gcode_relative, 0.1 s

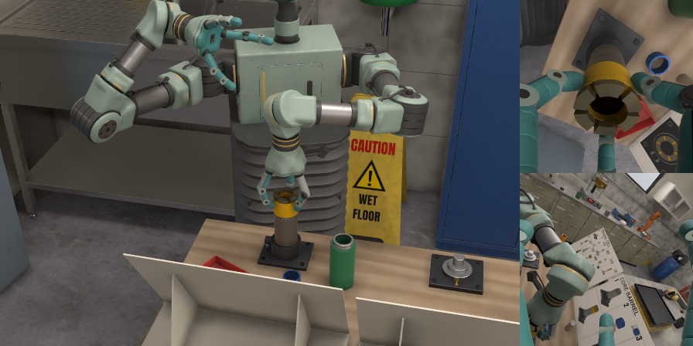R 380 -132 518, 67 74 -7, 74 -66 11, 142, tips 0 -82 147, 71 41 147, -71 41 147. L 444 -54 164, 0 0 -100, 75 66 0, 52, tips 0 35 146, 30 -16 146, -30 -17 146. Camera 1808 -210 1151, -83 6 -55, 9 100 -2

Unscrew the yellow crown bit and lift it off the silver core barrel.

T2 G91 G1 X0.0 Y0.0 Z0.0 A0.2 B0.2 C12.4 S37.8
